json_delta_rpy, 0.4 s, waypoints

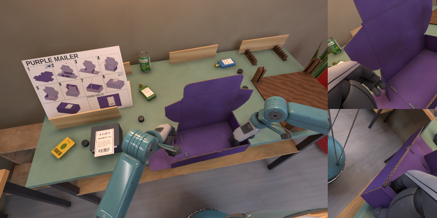R 410 -140 822, 8 -28 -96, -4 96 -29, 5, tips 16 46 122, 21 65 124, 4 65 122. L 400 168 930, -18 -33 -93, -97 24 10, 54, tips 15 -14 124, 21 -85 126, 4 -80 126. Base. Camera 143 228 1517, 59 -8 -81, -18 -98 -4

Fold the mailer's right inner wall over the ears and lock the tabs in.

{"right": {"position": {"x": -0.9, "y": -0.7, "z": -4.1}, "rotation": {"roll": -0.4, "pitch": 0.3, "yaw": 0.0}, "grip": 0.00, "thumb": {"thumb_x": 3.6, "thumb_y": 26.3, "thumb_z": -14.7}, "index": {"index_x": -0.3, "index_y": -12.3, "index_z": -3.8}, "middle": {"middle_x": 0.3, "middle_y": -6.2, "middle_z": -1.6}}, "left": {"position": {"x": 6.8, "y": -45.6, "z": 8.6}, "rotation": {"roll": 6.1, "pitch": -5.7, "yaw": -15.7}, "grip": 0.55, "thumb": {"thumb_x": 0.1, "thumb_y": 0.3, "thumb_z": -0.1}, "index": {"index_x": 0.0, "index_y": 3.2, "index_z": 0.0}, "middle": {"middle_x": 0.0, "middle_y": -0.3, "middle_z": 0.1}}}
